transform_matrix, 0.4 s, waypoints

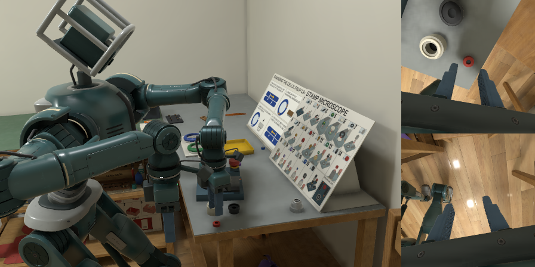R 342 -321 149, 0 -1 -100, 31 -95 1, 47. L 400 -69 58, 0 0 -100, 52 -85 0, 34. Base. Camera 566 -1007 616, -19 92 -33, 98 19 -5
right matrix: 0.951 0.308 -0.005 0.342 0.308 -0.951 -0.008 -0.321 -0.007 0.006 -1.000 0.149; gripper: 0.047
left matrix: 0.852 0.523 -0.005 0.400 0.523 -0.852 0.001 -0.069 -0.003 -0.004 -1.000 0.058; gripper: 0.034
base: 0.000 0.000 0.000

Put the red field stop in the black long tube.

right matrix: 0.951 0.308 -0.005 0.342 0.308 -0.951 -0.007 -0.321 -0.007 0.005 -1.000 0.149
left matrix: 0.852 0.523 -0.003 0.400 0.523 -0.852 0.000 -0.070 -0.002 -0.001 -1.000 0.017
